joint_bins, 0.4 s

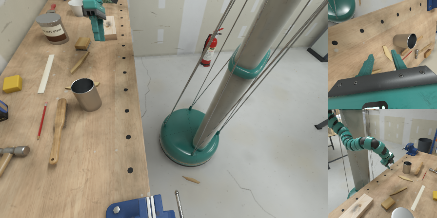R joints -78 17 27 13 67 -36 21, 433 357 1051, -35 39 -85, -49 70 53, 50. Torso joints 834. Camera -118 726 1406, 30 -51 -80, -82 -56 6

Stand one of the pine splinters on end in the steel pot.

128 122 131 134 142 129 143 138 128
